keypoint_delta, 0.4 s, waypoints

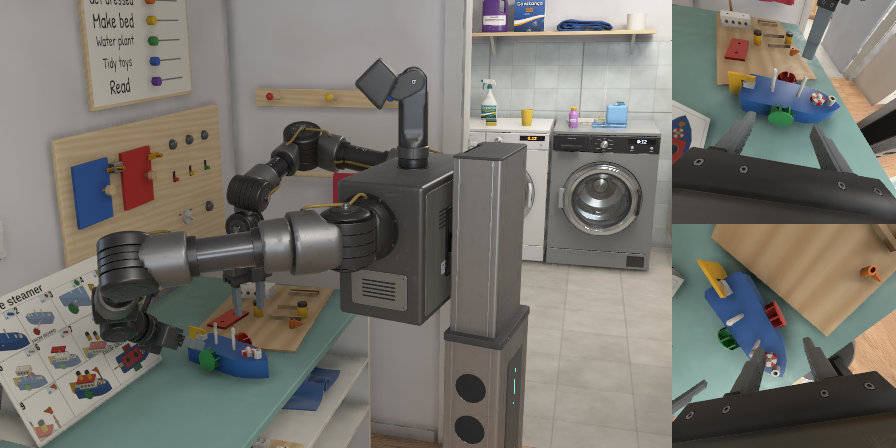R -224 658 1686, 0 100 0, 77 0 64, 52. L -356 689 1561, 51 53 67, 80 0 -60, 76. Base. Camera 792, -1 26 97, 100 2 0

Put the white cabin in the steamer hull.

R498501605503499485499499515 L500500500 B500500500
